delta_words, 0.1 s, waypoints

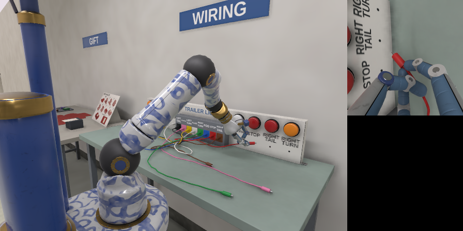R 337 343 929, 66 75 5, -75 66 -6, 13, tips 0 26 111, 8 1 144, -8 1 144. Base. Camera 426, 0 22 98, 100 1 0

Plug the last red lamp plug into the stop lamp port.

R left 6 up 7 away 7 ccw 13 close 1t500500500i484498492m518498491 B500500500
